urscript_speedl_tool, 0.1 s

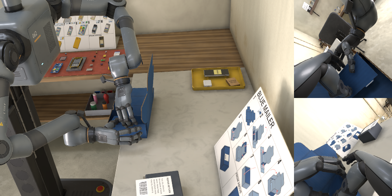R -149 805 1033, 76 9 64, 64 1 -77, 96, tips 14 -9 122, 29 106 123, 6 107 125, -18 107 121. L -148 801 1071, 28 96 -4, 11 0 99, 59, tips 17 -8 123, 27 -84 125, 6 -84 124, -16 -85 121. Base. Camera 1686, -5 55 83, 100 10 0

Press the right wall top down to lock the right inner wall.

speedl(in_tool([0.000, 0.000, 0.000, 0.00, 0.00, 0.00]), a=5) # right
rq_move(2) # right
set_thumb([0.000, 0.000, 0.000]) # right
set_index([0.000, 0.000, 0.000]) # right
set_middle([0.000, 0.000, 0.000]) # right
set_ring([0.000, 0.000, 0.000]) # right
speedl(in_tool([0.009, 0.004, 0.028, 0.00, 0.00, 0.00]), a=5) # left
rq_move(98) # left
set_thumb([0.000, 0.000, 0.000]) # left
set_index([0.000, 0.000, 0.000]) # left
set_middle([0.000, 0.000, 0.000]) # left
set_ring([0.000, 0.000, 0.000]) # left
set_base([0.000, 0.000, 0.00])
